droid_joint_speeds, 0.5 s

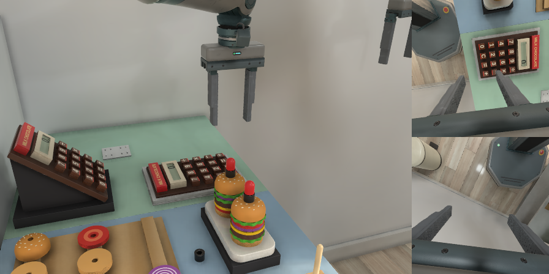R joints 97 -24 144 144 -48 -57 -130, 317 -307 201, 0 0 -100, 0 100 0, 128. L joints 46 63 -87 133 -130 78 -124, 352 304 138, 0 0 -100, 31 95 0, 70. Torso joints 945. Base. Camera -257 807 460, 74 -52 -43, -58 -81 0

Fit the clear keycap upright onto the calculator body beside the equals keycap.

done
